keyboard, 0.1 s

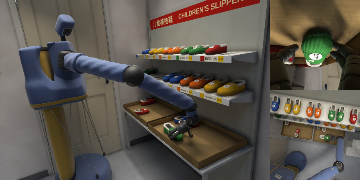R 263 691 1157, -28 75 61, -91 0 -41, 101, tips 0 -63 176, 15 61 178, -15 62 178. Base. Camera 729, -2 26 97, 100 9 0

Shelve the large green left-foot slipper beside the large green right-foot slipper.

-
